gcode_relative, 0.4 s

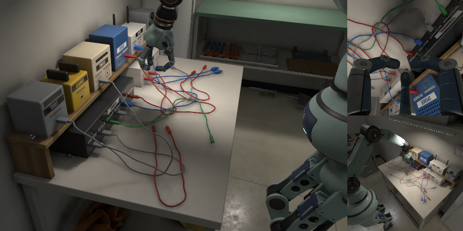R 610 56 160, 24 -3 -97, 97 7 24, 23, tips 0 -19 133, 17 10 133, -17 10 133. Base. Camera 332 929 565, 18 -82 -54, -97 -25 4

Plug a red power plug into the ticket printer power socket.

G91 G1 X-19.1 Y25.6 Z-19.4 A2.9 B3.1 C-12.4 S22.5
M100 (base) 0.0 0.4 0.0
